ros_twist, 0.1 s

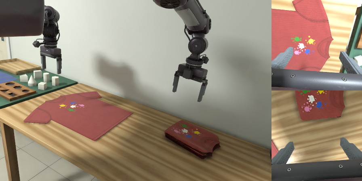R 500 -530 281, 0 0 -100, -21 -98 0, 110. L 397 197 236, 0 0 -100, 0 100 0, 110. Base. Camera -310 -693 581, 83 42 -37, 49 -86 12

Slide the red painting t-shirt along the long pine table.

right_twist: {linear: {x: -0.002, y: 0.000, z: -0.063}, angular: {x: 0.00, y: 0.00, z: 0.00}}
right_gripper: {position: 0.110}
left_twist: {linear: {x: 0.002, y: 0.005, z: -0.064}, angular: {x: 0.00, y: 0.00, z: 0.00}}
left_gripper: {position: 0.110}
cmd_vel: {linear: {x: 0.000, y: 0.000}, angular: {z: 0.00}}
